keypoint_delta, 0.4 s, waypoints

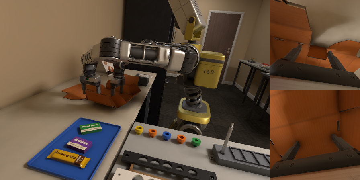R -84 402 977, -1 100 0, 38 0 93, 109. L -227 367 869, 5 99 13, -92 -1 38, 89. Base. Camera 1277, 3 34 94, 100 -9 0

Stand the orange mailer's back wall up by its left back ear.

R500518499503504502505495511 L519479491497500503506500497 B500500500
